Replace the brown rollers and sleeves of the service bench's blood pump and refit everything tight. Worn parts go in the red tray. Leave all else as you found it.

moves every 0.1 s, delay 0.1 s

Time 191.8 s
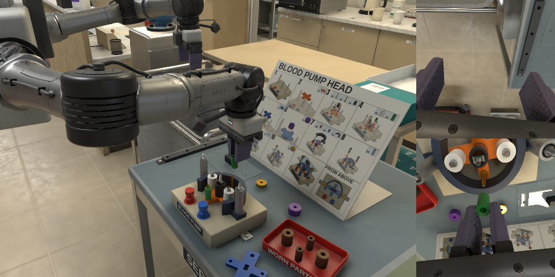C529 R518604421500600500446500584014e463545361 L485579524500600500539500408094e429545583

hold
hold
hold
R499504499498500504500
R497508499495500507500
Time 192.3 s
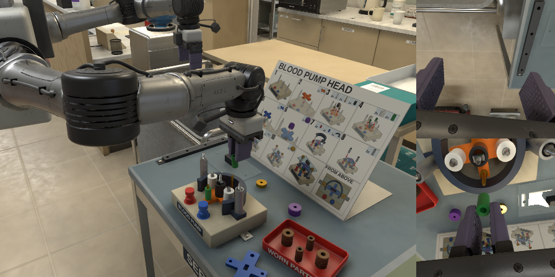C529 R517605421498600499446500584014e464545362 L484579524500600500539500408094e429545583

R497510499495500507500
R498509500497500504500
R499509500499500502500
R500508499e502500502
R500508499e501500501
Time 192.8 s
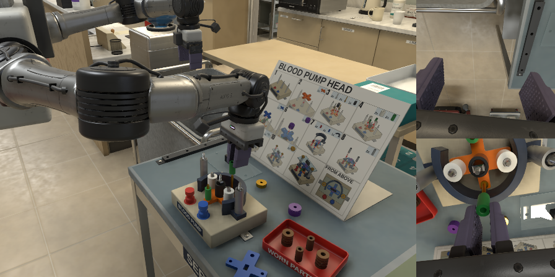C529 R517610420491599494446500584014e467545365 L484579524500600500539500408094e429545583

R500508500e501501501
Re501502501
hold
hold
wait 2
R500506500
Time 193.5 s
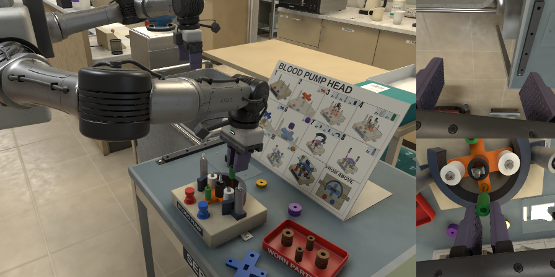C529 R517612420491599494446500584014e467546365 L484579524500600500539500408094e429545583

R500512500
R500514500501500498500
R500512500503500496500
R500510500504500495500
R500508500503500495500
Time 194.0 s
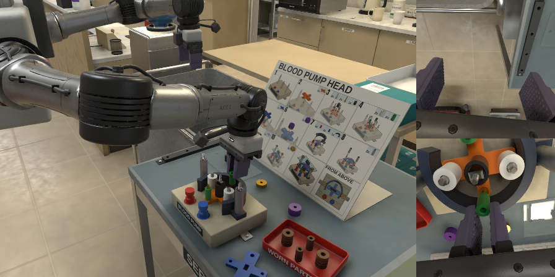C529 R517618420495600498446500584014e466548363 L484579524500600500539500408094e429545583

R500507501502500496500
R501505501502500497500
hold
hold
hold
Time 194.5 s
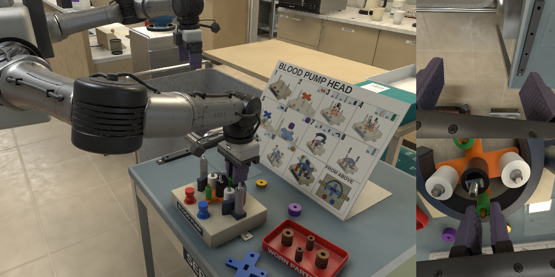C529 R517620421500600500446500584014e465549362 L484579524500600500539500408094e429545583

R500500500500500499510
hold
hold
hold
hold
hold
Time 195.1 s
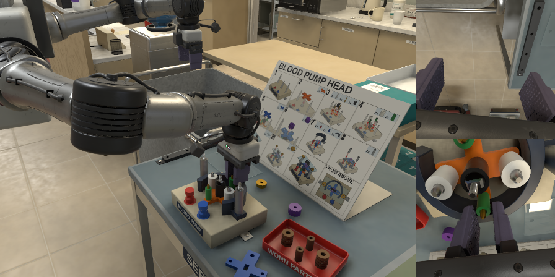C529 R517620421500600500446500584024e465549362 L484579524500600500539500408094e429545583

R500493500
R500479500
R501468496500498500540e494490495
R501466489500496501540e491491492
R501471477500493501540e485497486
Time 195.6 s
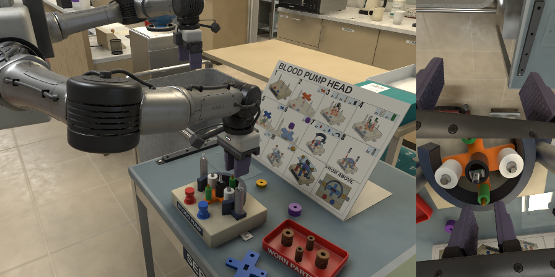C529 R517608419500600500444500583024e462546360 L485579524500600500539500408094e429545584

R500480463500490500540e478502480
R500488452500489500540
R501495449500489500540
R502502450500488500540
R501510454499488500534
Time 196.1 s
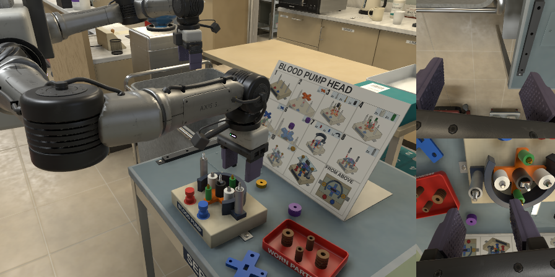C529 R517602398500600501430500572065e450551349 L484579524500600500539500408094e429545583

R500521459499489500500
R501532465500489500500
R501539468500488500500
R501541469500488500500
R500539472500490500500
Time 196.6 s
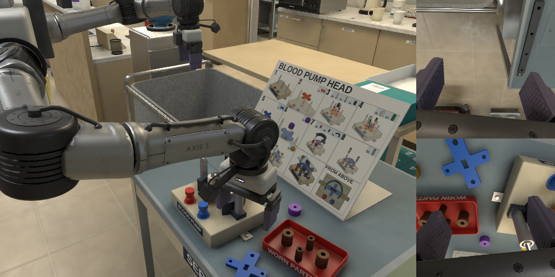C529 R518619376500600500415499553094e444556345 L484579524500600500539500408094e429545583

R500535478499492499500
R500524486499495499500
R500511494
R501502499
R501500500500500500500
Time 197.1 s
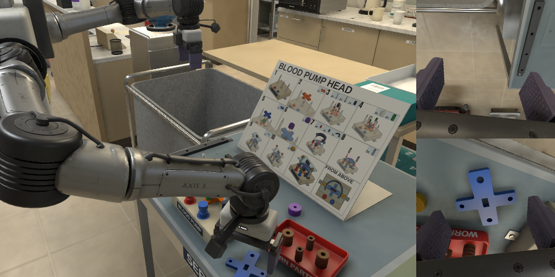C529 R518630369500600500411500546094e445557345 L484579524500600500539500408094e429545583

R500500500
hold
R500505500
R500515500
R500521501
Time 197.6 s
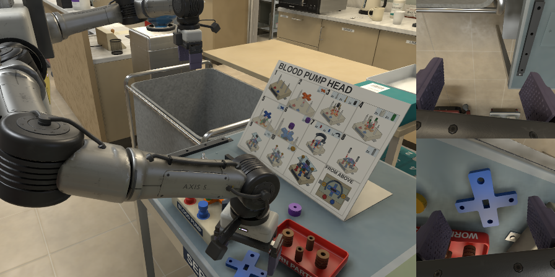C529 R518633369500600500411500546094e446557346 L484579524500600500539500408094e429545583

R500519501
R500513500
hold
hold
R500500500
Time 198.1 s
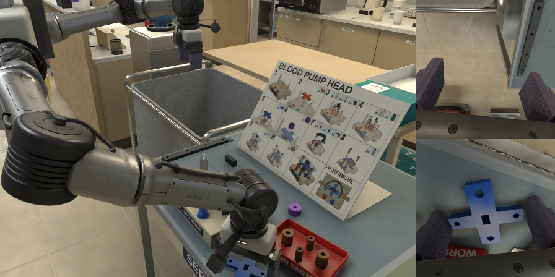C529 R518638369500600500411500546094e447558347 L484579524500600500539500408094e429545583

hold
R500500500500500500460
R500500500500500500460
R500500500500500500460
hold
R500500500500500500460
R500500500500500500460
R500500500500500500490
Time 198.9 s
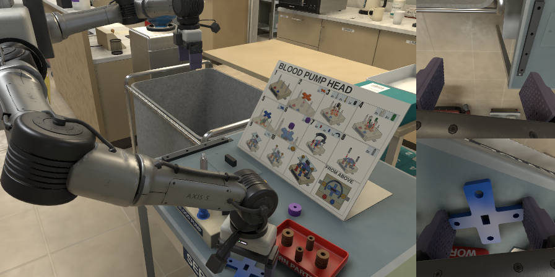C529 R518638369500600500411500546083e447558347 L484579524500600500539500408094e429545583

R500500500500500500490
R500493500500499500490
R500480500500497500500
R499469503500492500500
R498464507500486500500
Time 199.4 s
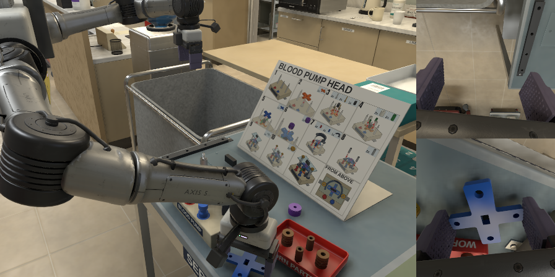C529 R518631370500600500409500541083e445557345 L484579524500600500539500408094e429545583

R497464513500483500500
R496465518500482500500
R495466521500482501500
R495467522500482501500
R495468522500483500500
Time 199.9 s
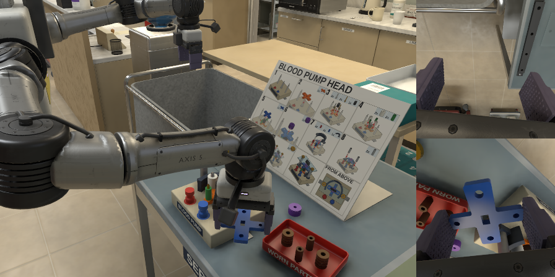C529 R516612379500600500400500510083e443556344 L484579524500600500539500408094e429545583

R494469523500483500500
R493476526500482500500
R492486532501482501500
R491494536501482501500
R491498538500482500500
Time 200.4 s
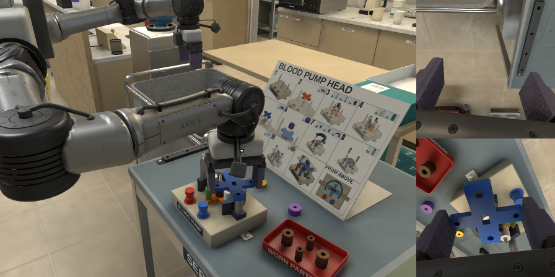C529 R511602396500600500403500474083e446554346 L484579524500600500539500408094e429545583

R491501539500482500500
R490503538500482500500
R491509533500484500500
R493516526501487500500
R496517517501491500500e509496508
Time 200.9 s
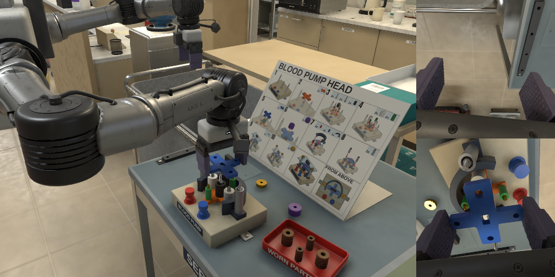C529 R507606412500600500414500449083e453553351 L484579524500600500539500408094e429545583

R498509507e504497503
R500501501500499500500
hold
hold
R501510500
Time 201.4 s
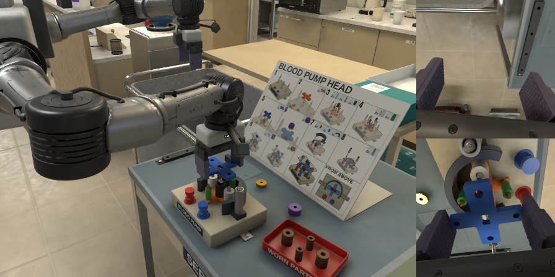C529 R506608414500600500416500446083e454552352 L484579524500600500539500408094e429545583

R501519500
R500520500
R500515500
R500511500
R500507500
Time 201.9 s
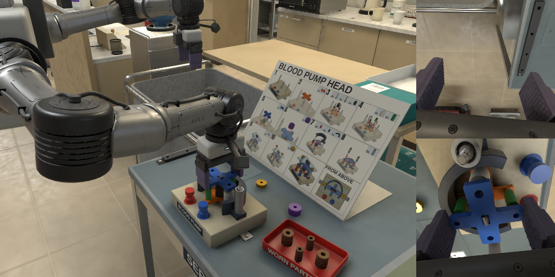C529 R507617414500600500416500446083e455553353 L484579524500600500539500408094e429545583

hold
hold
hold
R500500500500501500511
hold
R500500500500500500500
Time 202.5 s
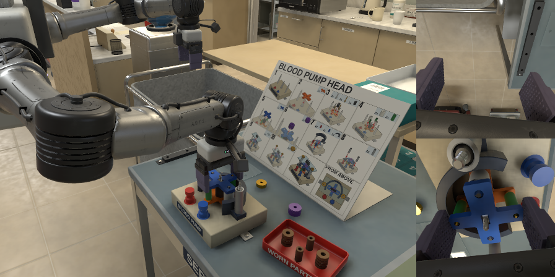C529 R507617414500600500415500447093e455554353 L484579524500600500539500408094e429545583

hold
hold
hold
R500491500
R501475500
R507468499500496500460
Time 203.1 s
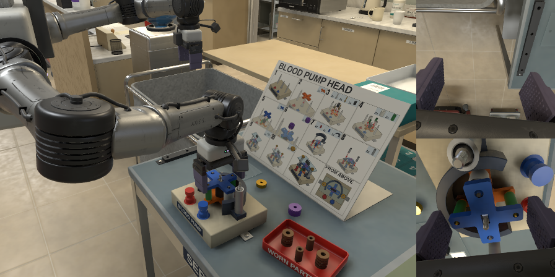C529 R507614414500600500416500446094e455553352 L484579524500600500539500408094e429545583

R518473498500489500460
R530483499500484500460
R540492499500482500460
R543503498500481500462e522493521
R541515498500480500500
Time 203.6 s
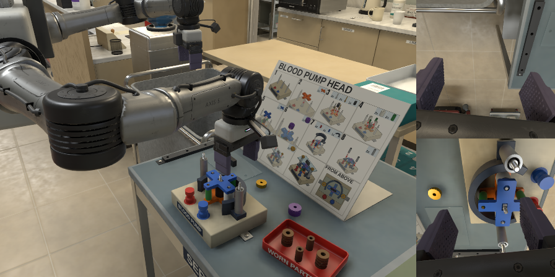C529 R521604414500600500431500428069e462550359 L484579524500600500539500408094e429545583

R538524498500480499500
R536530498500481499500
R536532498500481499500
R536533498499481499500
R534532498499482499500
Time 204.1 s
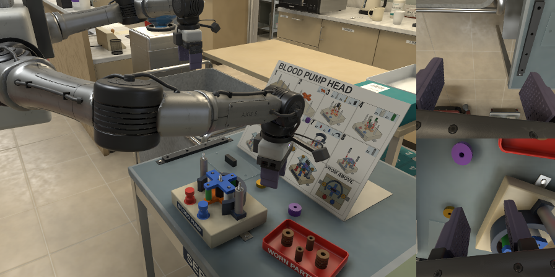C529 R542620412500600500464500407044e474554373 L484579524500600500539500408094e429545583

R530530499500485500500
R521523499500490500500
R510511499
R502503499500499499500
Re501497500
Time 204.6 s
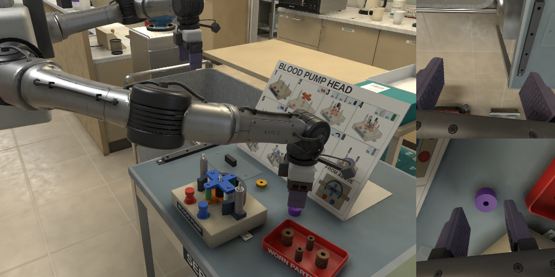C529 R551629412500600500479500402044e479559382 L484579524500600500539500408094e429545583

hold
hold
hold
R500511500
R500521500
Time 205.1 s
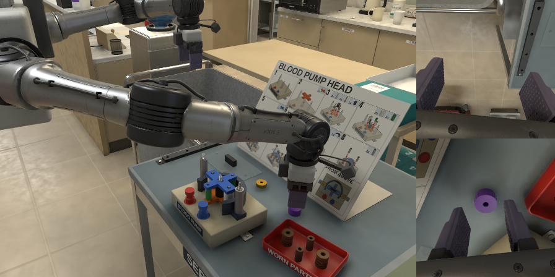C529 R552629412500600500479500402044e479559382 L484579524500600500539500408094e429545583

R500522501
R500517501
R501509500
hold
R500500500
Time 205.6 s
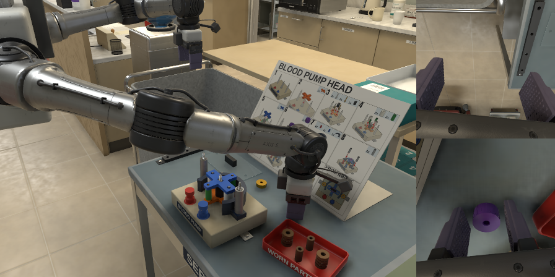C529 R552638412500600500479500402044e480563384 L484579524500600500539500408094e429545583

hold
R500500500500500500460
R500500500500500500460
R500500500500500500460
hold
R500500500500500500460
R500499500500500500467
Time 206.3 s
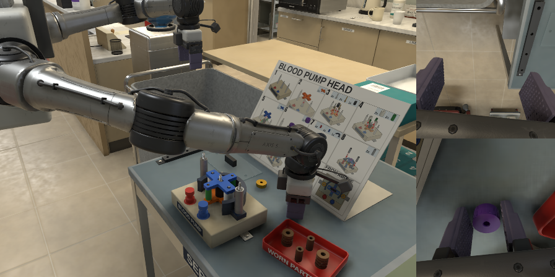C529 R552638412500600500479500402029e480563384 L484579524500600500539500408094e429545583

hold
hold
R500498500
R500487500500498500500
R498474500500495500500
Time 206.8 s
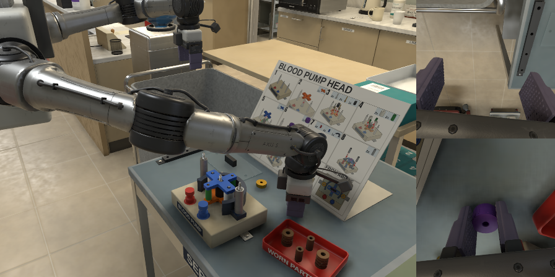C529 R551635412500600500480500402027e480562384 L484579524500600500539500408094e429545583

R488469500500490500500e491480482
R477471501500485500500
R467475501500482501500
R462478502500482501500
R461479502500483500500
